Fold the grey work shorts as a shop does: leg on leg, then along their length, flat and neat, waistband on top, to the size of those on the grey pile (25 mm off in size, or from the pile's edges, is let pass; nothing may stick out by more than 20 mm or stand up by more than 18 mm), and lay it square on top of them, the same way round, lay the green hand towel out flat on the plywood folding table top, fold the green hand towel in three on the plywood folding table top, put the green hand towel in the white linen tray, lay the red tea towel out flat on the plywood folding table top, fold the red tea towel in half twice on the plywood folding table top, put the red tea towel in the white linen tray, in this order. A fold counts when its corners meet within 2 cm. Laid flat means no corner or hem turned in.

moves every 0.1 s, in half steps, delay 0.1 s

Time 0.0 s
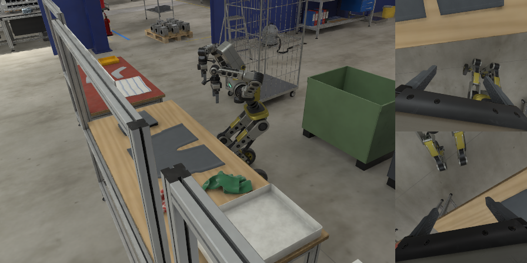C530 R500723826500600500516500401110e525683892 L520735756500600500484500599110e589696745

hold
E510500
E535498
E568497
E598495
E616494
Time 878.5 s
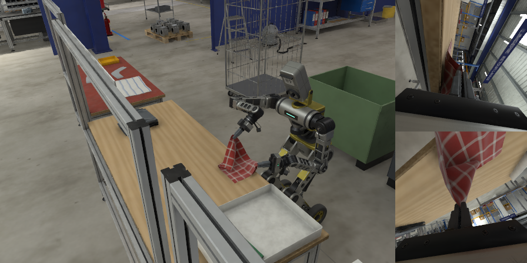C530 R542756658429561465525476406002e554736742 L575781622402496479504400502003e684821664

R482486514492514491500 L488468493514500475500e424490485
R484486515490516490500e498506506 L488468493512500477500e424484475
R483486512489518492500 L488470493511500478500
R482488511489518492500 L486470495510500480500
R482486511488520489500 L485470494510500480500
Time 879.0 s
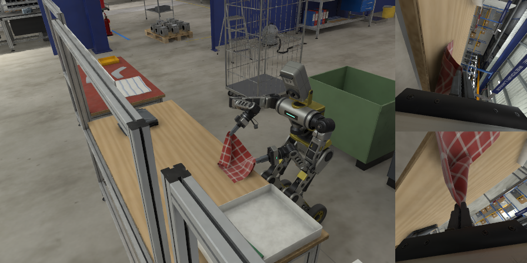C530 R537752662430564470508465407002e553736744 L572773620404519480482402491003e663818660

R482486511488522489500 L485468494512500481500
R482486511490520490500 L483468492510500483500e444462448
R479484512489520492500 L482468491509500482500e455458434
R476484512487522490500 L480466490509500482500e460452430
R477486510488522489500e502486501 L480466490510500483500e462446434
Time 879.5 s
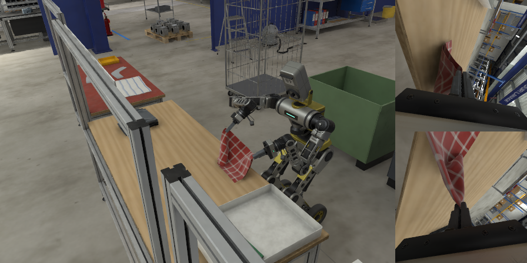C530 R532747665431568476486455412002e554735744 L567764618409538482465408482003e647808646

R477486510488520489500e504476505 L478468489510500483500e467444438
R477484510489520492500 L478468489509500482500e469440442
R474486511489522492500 L477468490508500483500e471438449
R476486509487522490500 L477468488509500484500e475436454
R473486510489522492500 L475466486509502484500e477432458
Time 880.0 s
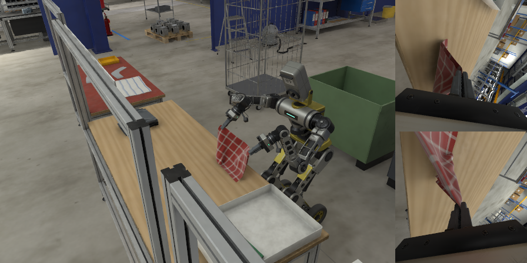C530 R525744668434573482464448422002e554732744 L561755615417554486451417474003e638792629

R471484509490522493500 L472464487509502484500e477428463
R470484507489524494500 L471466486509500484500e479426467
R467486508489524494500 L469466485508500486500e483426472
R465486507489524494500 L468466483508500486500e484424478
R466486505489522494500 L466466485508500486500e484422485
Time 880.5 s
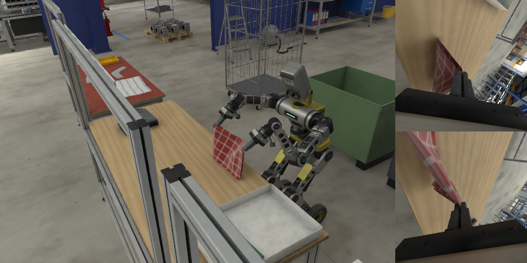C530 R516740670436576489445444438002e555730741 L553745610426567491439428467003e632772619

R466486505491522496500 L466468485508500486500e486418489
R466486505491524496500 L466468482508500486500e485414496
R466486502489524494500 L466468482508500486500e484410505
R467488501489520494500 L466472485507500488500
R479492502494512498500 L480482490503500492500
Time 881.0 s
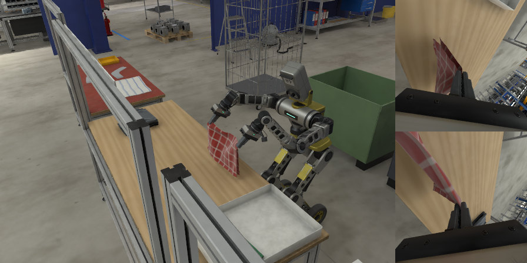C530 R507736671439579495430443458002e558726736 L543737606437578497429441462003e627748618

hold
Le504498495
hold
hold
hold
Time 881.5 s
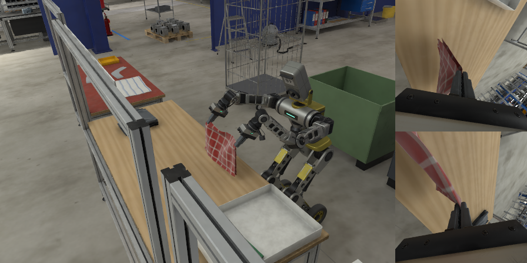C530 R505735671439579496428442461002e559725734 L541735605439579498428443461003e626741619

hold
hold
hold
hold
hold
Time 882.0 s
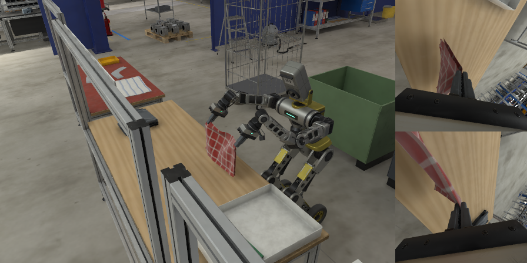C530 R505735671439579496428442461002e559725734 L541735605439579498428443461003e626741619

hold
hold
hold
hold
hold
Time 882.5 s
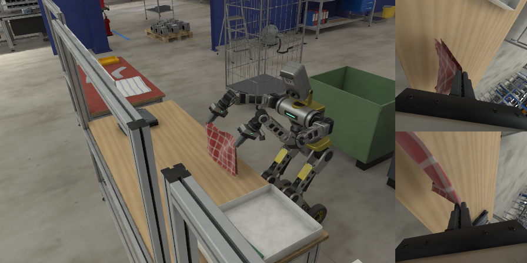C530 R505735671439579496428442461002e559725734 L541735605439579498428443461003e626741619

hold
hold
hold
hold
hold
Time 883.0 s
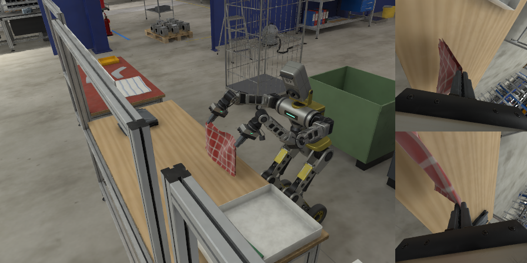C530 R505735671439579496428442461002e559725734 L541735605439579498428443461003e626741619

hold
hold
hold
hold
hold
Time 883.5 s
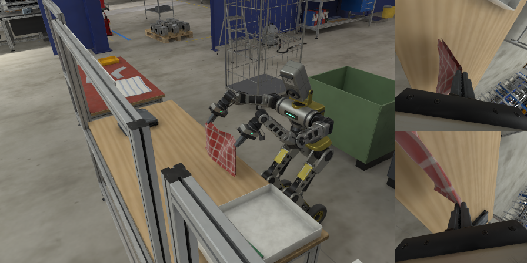C530 R505735671439579496428442461002e559725734 L541735605439579498428443461003e626741619

hold
hold
hold
hold
hold
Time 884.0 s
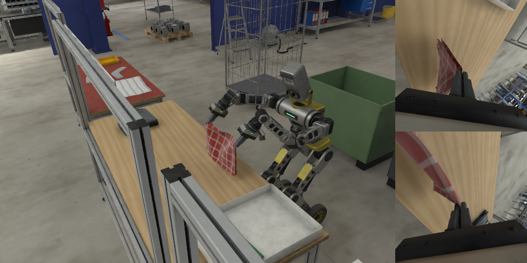C530 R505735671439579496428442461002e559725734 L541735605439579498428443461003e626741619

hold
hold
hold
hold
hold
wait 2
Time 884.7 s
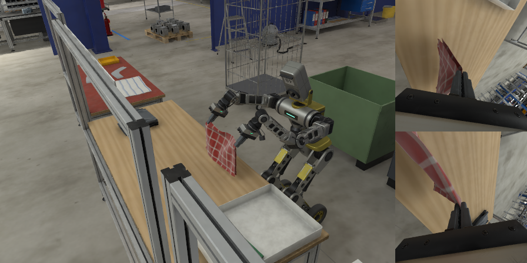C530 R505735671439579496428442461002e559725734 L541735605439579498428443461003e626741619

hold
hold
hold
R499500502501500496500 L501500498502500497500
R498500503503500492500 L501500498504500495500
R496500505503502492500 L501500498505500494500
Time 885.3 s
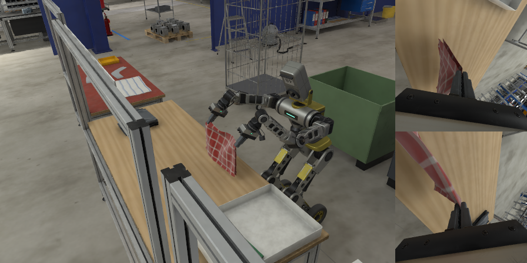C530 R505735671440580497427444460002e559725734 L542735605440580499427444461003e626740619

R498502506503502492500 L501500498505500494500
R498502506505500494500 L500500497503500492500
R499500504504500495500 L501500496502500494500
R498500503501500496500
hold
